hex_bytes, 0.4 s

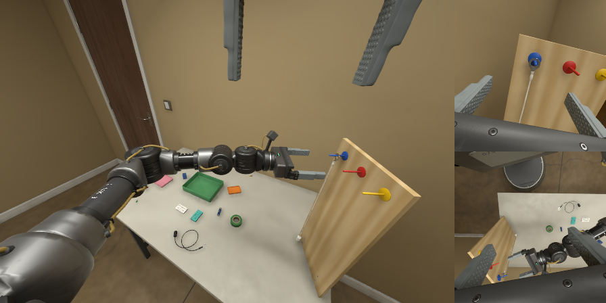R 66 10 168, 0 100 0, -96 0 28, 110. L 266 283 386, 100 0 -9, -9 0 -100, 110. Base. Head 16 32. Camera 1551, 0 53 85, 100 0 0

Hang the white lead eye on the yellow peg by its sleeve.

8008008008008008000008088128B28008008007CE800800800800800
